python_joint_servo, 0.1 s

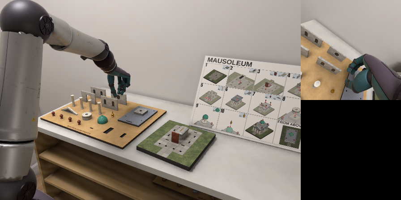R joints -12 24 5 86 -21 36 30, 630 140 110, 0 0 -100, 100 -2 0, 20, tips 15 29 124, 24 64 125, 7 64 125, -10 40 66, -22 39 59. Torso joints 520. Base. Camera -121 -458 486, 79 46 -40, 50 -86 0
arm.servo_j([-0.215, 0.419, 0.079, 1.497, -0.368, 0.630, 0.532])
arm.gripper.move(0.020)
arm.move_thumb(0.015, 0.029, 0.124)
arm.move_index(0.024, 0.064, 0.125)
arm.move_middle(0.007, 0.064, 0.125)
arm.move_ring(-0.010, 0.040, 0.066)
arm.move_little(-0.022, 0.039, 0.059)
torso.move(0.520)
base.move(0.000, 0.000, 0.000)

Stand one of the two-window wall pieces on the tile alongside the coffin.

arm.servo_j([-0.329, 0.519, 0.063, 1.372, -0.415, 0.678, 0.628])
arm.move_thumb(0.015, 0.029, 0.125)
arm.move_middle(0.007, 0.065, 0.125)
arm.move_little(-0.021, 0.039, 0.059)
